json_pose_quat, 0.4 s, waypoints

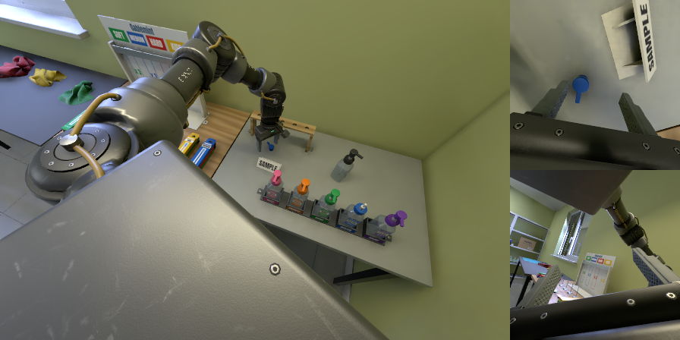R 154 173 263, 14 85 50, 78 -41 47, 110. L 563 399 46, 0 0 -100, -96 28 0, 79. Base. Head 43 56. Camera 101 48 709, 41 38 -83, 68 -73 0
{"right": {"position": [0.154, 0.173, 0.263], "rotation": [0.349, -0.273, -0.416, -0.794], "gripper": 0.110}, "left": {"position": [0.563, 0.399, 0.046], "rotation": [0.000, -0.600, 0.800, 0.000], "gripper": 0.079}, "base": [0.000, 0.000, 0.000], "head": [0.749, 0.984]}

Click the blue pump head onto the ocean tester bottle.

{"left": {"position": [0.563, 0.399, 0.016], "rotation": [0.000, -0.603, 0.798, 0.001], "gripper": 0.039}, "base": [0.000, 0.000, -0.001], "head": [0.748, 0.984]}
